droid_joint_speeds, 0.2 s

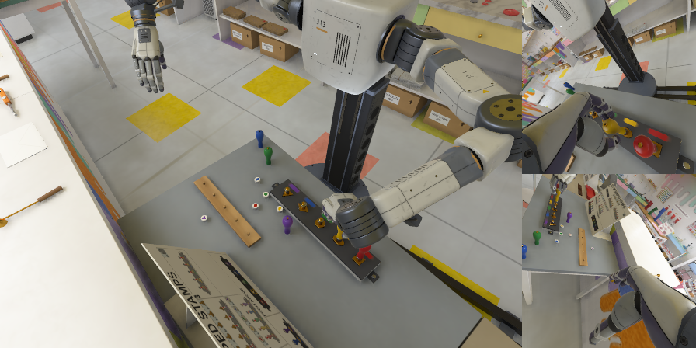R joints -39 117 42 97 129 -55 -32, 540 -319 1112, 0 0 -100, 65 76 0, 96, tips 15 -12 123, 21 106 124, 4 106 125, -13 107 122, -28 104 102. L joints 101 55 -114 77 133 -93 -117, 494 341 959, 0 1 -100, 70 72 0, 33, tips 15 -23 124, 24 -70 125, 6 -71 125, -10 -41 65, -22 -39 59. Torso joints 695. Base. Camera 885 500 1638, -42 -48 -77, -71 70 -5

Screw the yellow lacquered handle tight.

[0.00, 0.00, 0.00, 0.00, 0.00, 0.00, 0.01, 0.00, 0.000, 0.000, 0.000, 0.000, 0.000, 0.000, 0.000, 0.000, 0.000, 0.000, 0.000, 0.000, 0.000, 0.000, 0.000, 0.17, 0.63, -0.09, 0.56, 0.13, 1.15, 1.59, 0.66, 0.000, 0.000, 0.000, 0.000, 0.000, 0.000, 0.000, 0.000, 0.000, 0.000, 0.000, 0.000, 0.000, 0.000, 0.000, 0.001, 0.000, 0.000, 0.00]
